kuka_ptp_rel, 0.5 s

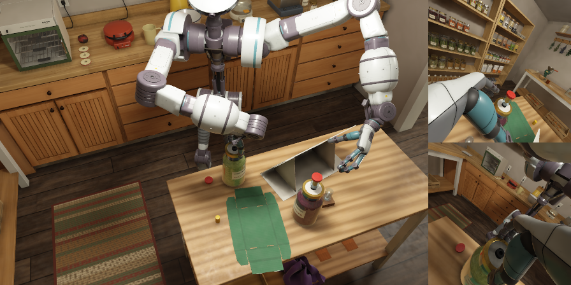R joints 108 0 -104 90 -55 101 48, 467 162 237, 1 0 -100, -78 -63 -1, 80, tips 22 6 153, 34 107 155, 9 107 154. L joints 6 124 -43 101 43 44 119, 517 590 333, 18 -80 -58, -97 -24 2, 119, tips 21 14 152, 30 -130 154, 6 -130 154. Torso joints 554. Base. Camera 1492 272 1417, -66 -13 -74, -17 98 -2

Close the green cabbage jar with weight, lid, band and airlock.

R: PTP_REL {A1 0.73, A2 11.13, A3 -1.30, A4 6.57, A5 7.64, A6 -28.47, A7 40.29}
R: GRIP(65.6)
L: PTP_REL {A1 0.12, A2 -0.01, A3 -0.14, A4 -0.09, A5 0.00, A6 0.18, A7 -0.01}
